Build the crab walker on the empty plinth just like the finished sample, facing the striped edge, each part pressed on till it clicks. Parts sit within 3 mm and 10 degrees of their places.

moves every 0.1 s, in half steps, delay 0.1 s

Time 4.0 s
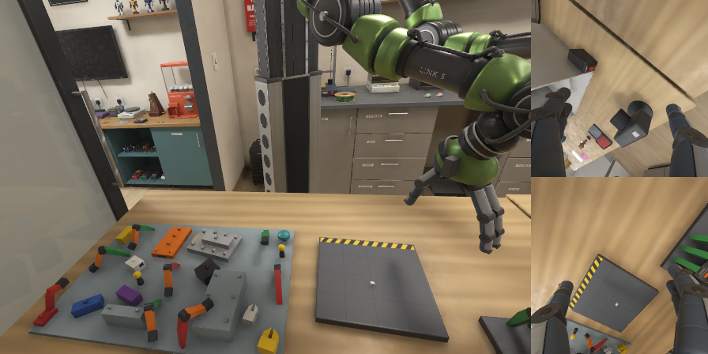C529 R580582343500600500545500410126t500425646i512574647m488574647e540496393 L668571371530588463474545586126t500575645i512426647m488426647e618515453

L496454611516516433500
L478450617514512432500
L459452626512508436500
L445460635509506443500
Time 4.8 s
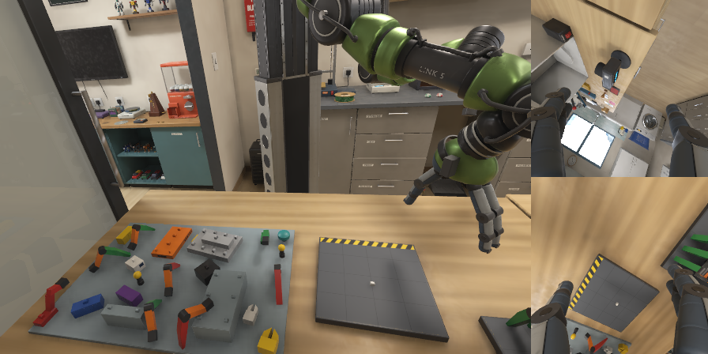C529 R580581343500600500545500410126t500425646i512574647m488574647e540496393 L658562410570563467508539592126t500575645i512426647m488426647e597534492

L424586637497490532500
L420596627496488544500
L413600617496486555500
L406598608496484561500
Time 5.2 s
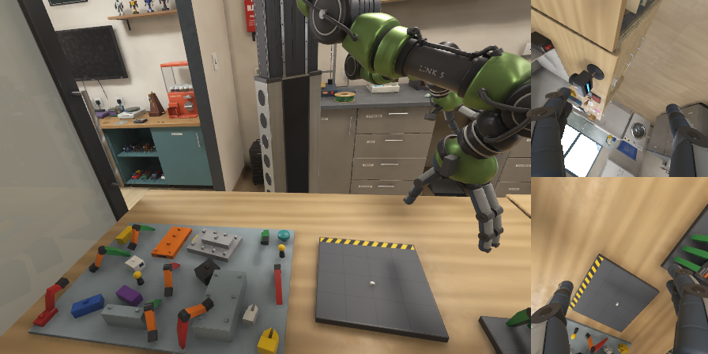C529 R580581344500600500545500410126t500425646i512574647m488574647e540495393 L647575432561573469497541591126t500575645i512426647m488426647e590534514

L398590596493482567500
L393578583491480568500
L404560557485482561500
L422544530479484550500
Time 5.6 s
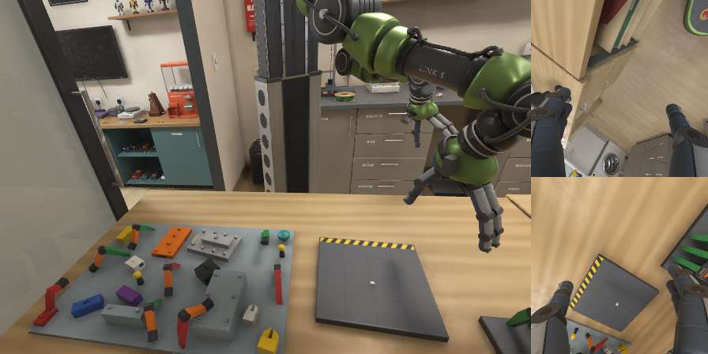C529 R580581344500600500545500410126t500425646i512574647m488574647e540495393 L631590446535589470474540588126t500575645i512426647m488426647e585532527

L446526510481488535500
L465514500484492522500
L481506498491496511500
hold
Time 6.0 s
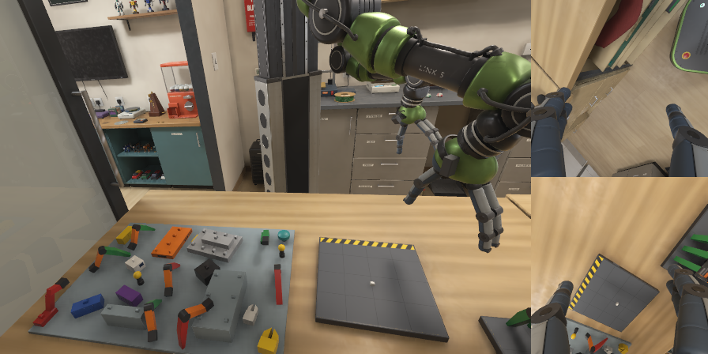C529 R580581344500600500545500410126t500425646i512574647m488574647e540495393 L622595448520591464461542582126t500575645i512426647m488426647e580530532

L495500502
L497498503499500502500
hold
hold
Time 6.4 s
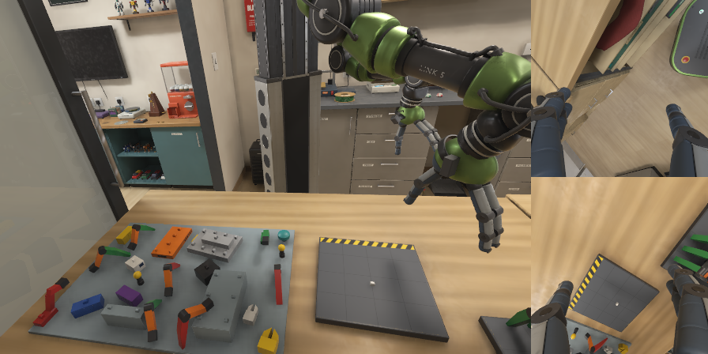C529 R580581344500600500545500410126t500425646i512574647m488574647e540495393 L621595448519591462460542581126t500575645i512426647m488426647e579530532

R499490482493508497500 L499500502
R499482461484518496500
R491466429472536495500
R476454407462554497500
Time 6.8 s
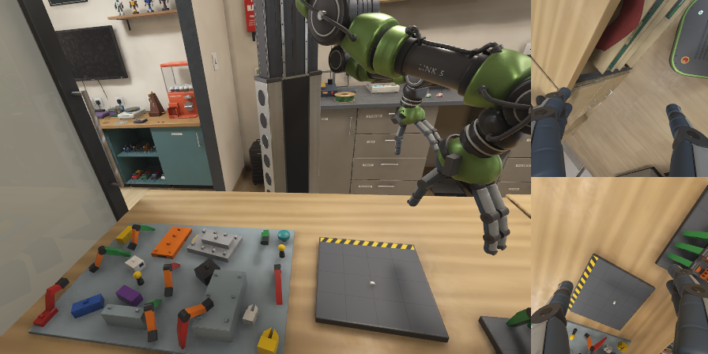C529 R580580340501600496540496408126t500425646i512574647m488574647e539496393 L621595448519591462459542581126t500575645i512426647m488426647e579530532

R454446404461566501500
R434444411462574503500
R417446425463578506500
R406450436465580507500
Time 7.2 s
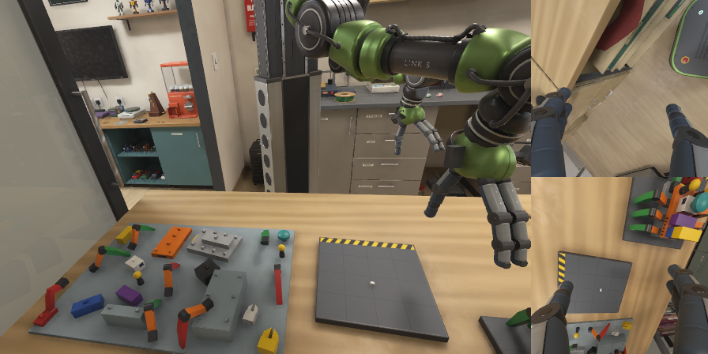C529 R573572325495597476506476403126t500425646i512574647m488574647e533501394 L621595448519591462459542581126t500575645i512426647m488426647e579530532

R397454450465582507500
R388456461466584507500
R381456473468584508500
R376456484470584509500
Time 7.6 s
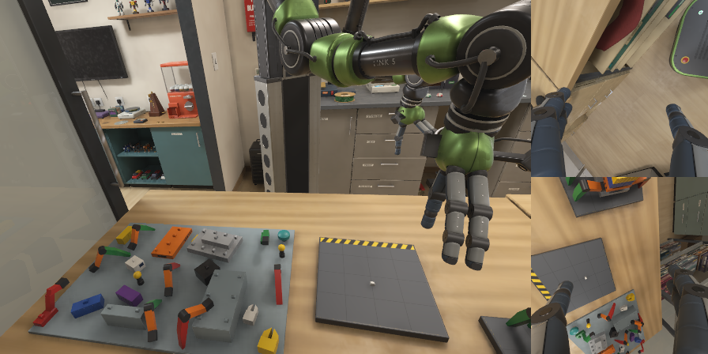C529 R557565316478591464466458416126t500425646i512574647m488574647e525509397 L621595448519591462459542581126t500575645i512426647m488426647e579530532

R372454493470584509500
R373454502471584507500
R372452510471584507500
R371450517472584505500
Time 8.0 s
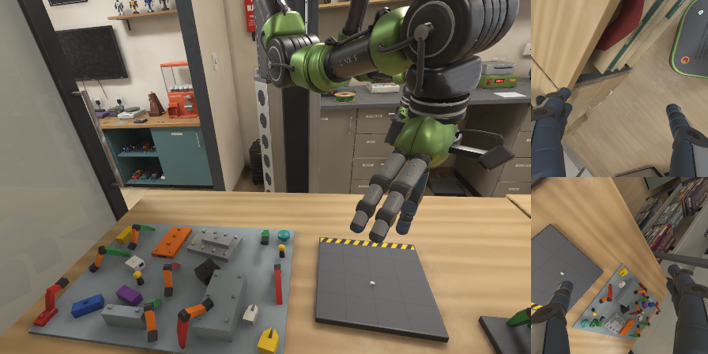C529 R537558314457584465436445446126t500425646i512574647m488574647e517515402 L621595448519591462460542581126t500575645i512426647m488426647e579530532

R370446520470584505500
R370442525470584505500
R370440529471584503500
R373438533469584502500
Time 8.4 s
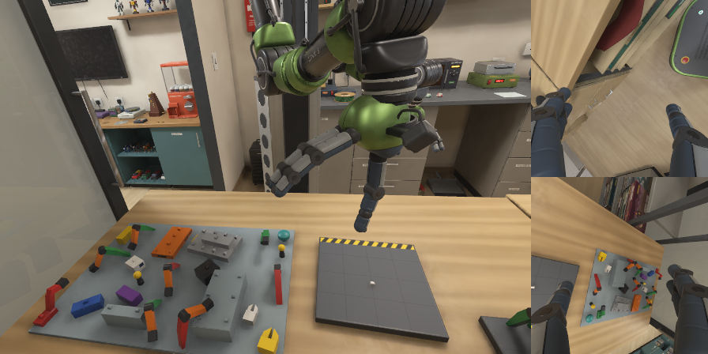C529 R516549318442578476422438489126t500425646i512574647m488574647e510520407 L621595448519591462460542581126t500575645i512426647m488426647e579530532

R374434535467584501500
R375432538465582500500
R376428541465582500500
R379426544463582500500
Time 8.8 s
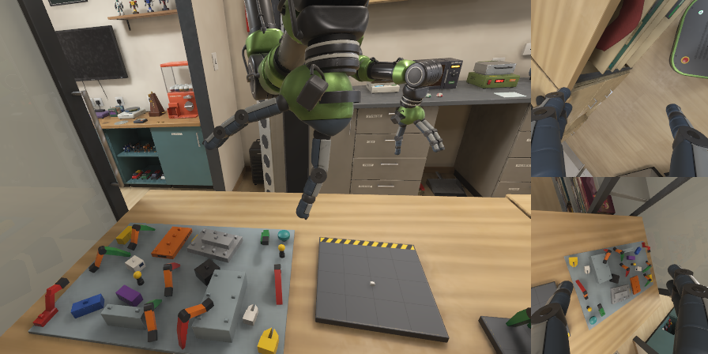C529 R496539323434575491427441535126t500425646i512574647m488574647e504523411 L621595448519591462460542581126t500575645i512426647m488426647e579530532

R382422547461582499500
R384420548460580498500
R385418551459580500500
R386418554457580499500
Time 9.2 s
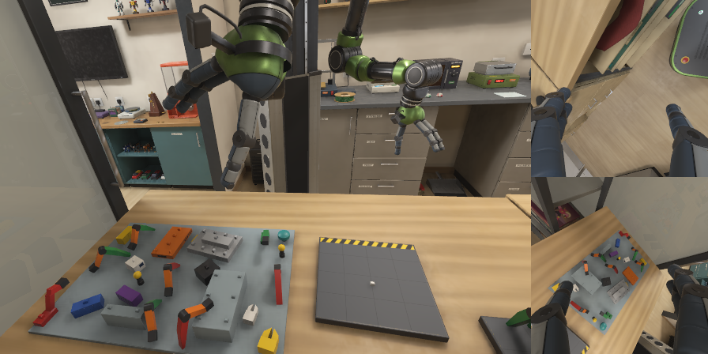C529 R477527330435575504451453573126t500425646i512574647m488574647e499525412 L621595448519591462460542581126t500575645i512426647m488426647e579530532

R388416559456578501500
R392416558454576500500
R407424556459566500500
R423436548465554500500
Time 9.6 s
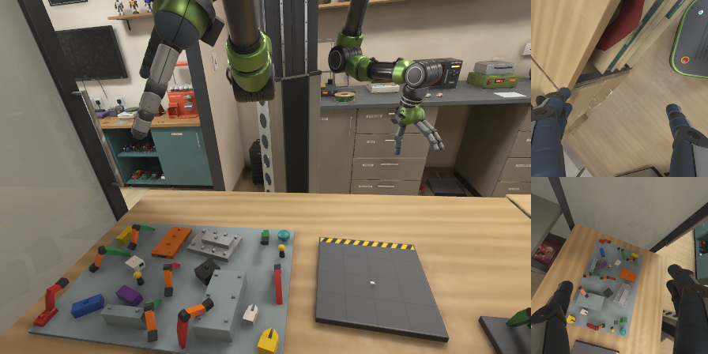C529 R460515339439578513487474596126t500425646i512574647m488574647e494525412 L621595448519591462460542581126t500575645i512426647m488426647e579530532

R446454536476538501500
R466470524486524503500
R483484514493514501500
hold
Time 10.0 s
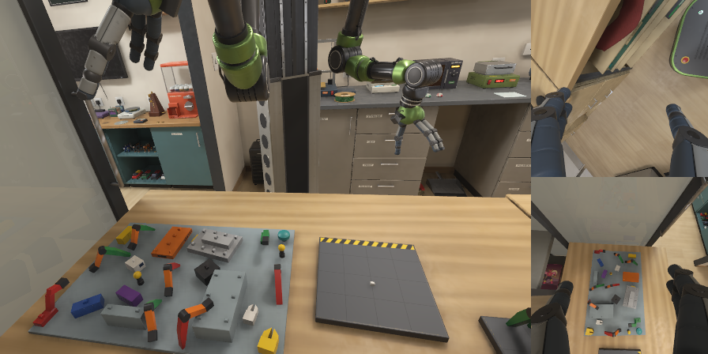C529 R451508344442580515508487599126t500425646i512574647m488574647e490524412 L621595448519591462460542581126t500575645i512426647m488426647e579530532

hold
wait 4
R500496504
hold
hold
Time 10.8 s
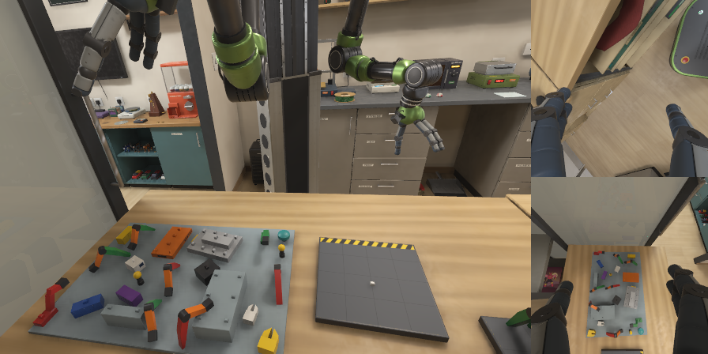C529 R451507345442580515510488599126t500425646i512574647m488574647e490524411 L621595448519591463460542581126t500575645i512426647m488426647e579530532

hold
hold
R500508504e500510500 L499508502e500510500
R501524503e500526500 L499526502e500526500
R501544503e501544503 L499546502e500542500
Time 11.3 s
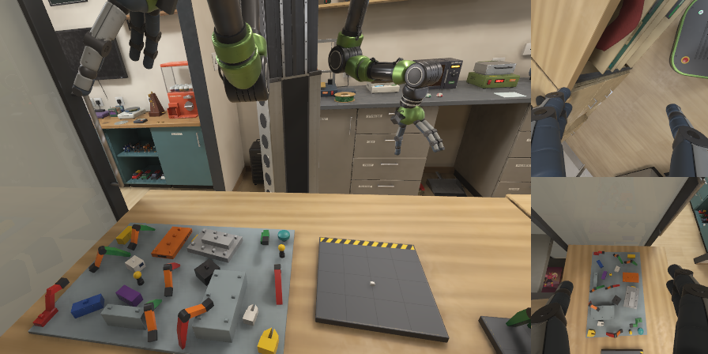C529 R451508345442580515510488599126t500425646i512574647m488574647e490524411 L621596448519591462460542581126t500575645i512426647m488426647e579530532

R501560503e501556507 L501560503e501552498
R501562503e501560507 L502564501e501556498
R501562503e500560504 L502562501e501556498
R501554503e500556500 L499556502e500556500
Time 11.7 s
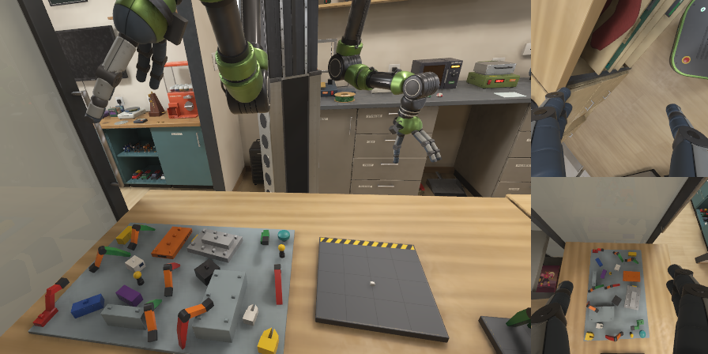C529 R451517345442580515510488599126t500425646i512574647m488574647e490532412 L621605448519591463460542581126t500575645i512426647m488426647e579537532

R500542504e499552491 L499542502e499556502
hold
L501510503
hold
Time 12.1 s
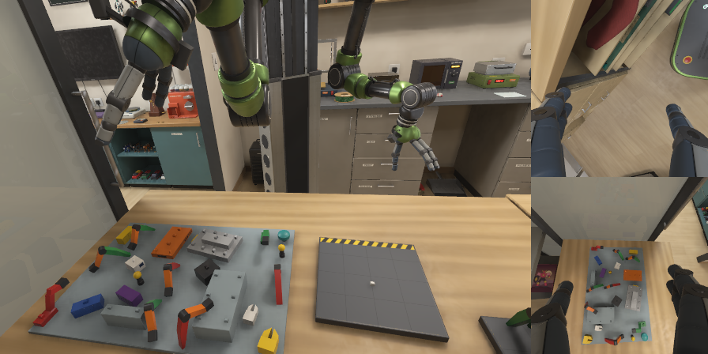C529 R451523345442580515510488599126t500425646i512574647m488574647e490540412 L621611448519591462460542581126t500575645i512426647m488426647e579545532

R499500502
hold
hold
R501478503500496500500t500501500i500499500m500499500
R500460504498490499500t500510500i500490500m500490500
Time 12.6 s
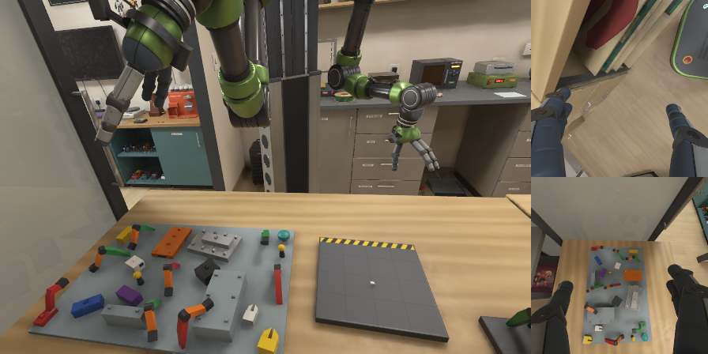C529 R451523345442580515510488599126t500425646i512574647m488574647e490540411 L621611448519591462460542581126t500575645i512426647m488426647e579546532

R504456506494466499500t500512500i500488500m500488500
R505468509489442500500t500511500i500489500m500489500
R506482511483422504500t500510499i500490499m500490499
R506490511477414508500t500511500i500489500m500489500
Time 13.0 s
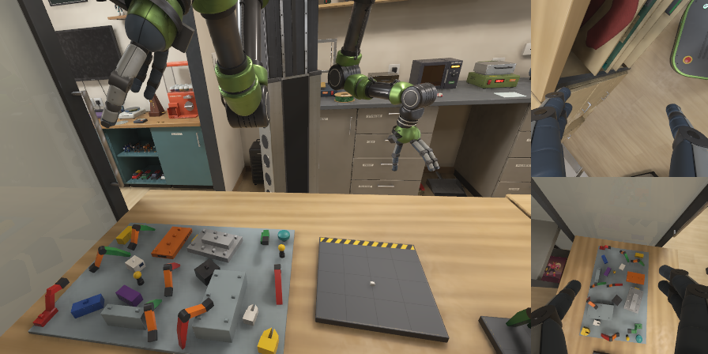C529 R451518345441580501490491599106t500438646i512561647m488561647e489540411 L621611448519591463460542581126t500575645i512426647m488426647e579546532

R506494511470412513500t500511500i500489500m500489500
R506496511465412520500t500512500i500488500m500488500
R508498512464416528500t500511500i500489500m500489500
R509500510464418534500t500511500i500489500m500489500
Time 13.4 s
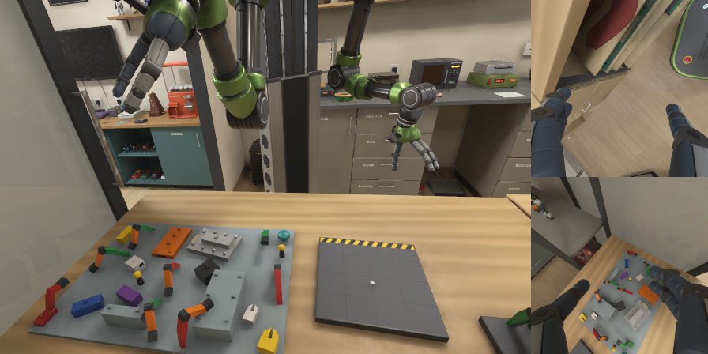C529 R452517345443573461446502584079t500451646i512547647m488547647e487547426 L621611448519591462460542581126t500575645i512426647m488426647e579546532

R509500510463422541500t500511500i500488500m500488500
R507500509463424545500t500511500i500489500m500489500
R505500509467428551500t500509498i500493499m500493499
R503500508471430557500t500503500i500497500m500497500
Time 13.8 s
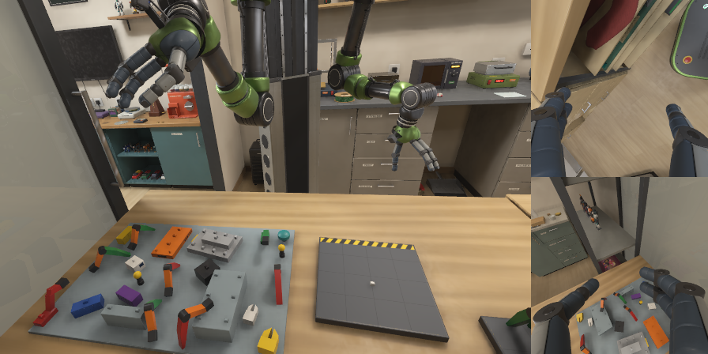C529 R453517346454551427415499553053t500464646i512534647m488534647e490551446 L621611448519591462460542581126t500575645i512426647m488426647e579546532

R504500506477432564500t500508499i500493499m500493499
R505500504484434567500t500519495i500485497m500485497
R506500502494438571500t500505499i500496499m500496499
R506500502503440575500t500494501i500504501m500504501
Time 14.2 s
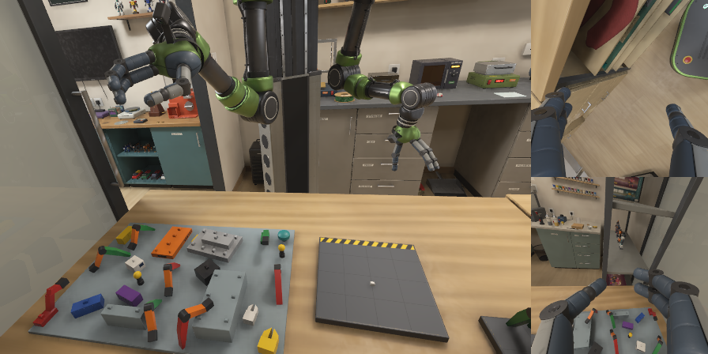C529 R454517346471529409406472521030t500478643i512524645m488524645e493551454 L621611448519591462460542581126t500575645i512426647m488426647e579546532

R506498502511444576500
R506498502516448579500
R506498502515456582500
R507498503511464585500
